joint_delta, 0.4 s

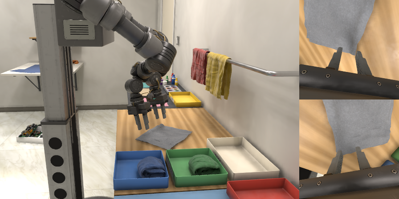R joints 55 -12 -123 91 -81 -44 148, 287 -20 65, 22 -14 -96, 82 -51 26, 34. L joints 59 25 -117 103 -40 -45 31, 381 133 66, 22 -14 -97, -82 51 -26, 35. Torso joints 940. Base. Camera 300 -1165 537, 1 96 -28, 100 -1 1

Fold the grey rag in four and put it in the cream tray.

R555572503559608506275502 L494479542512376492725502 B500500500
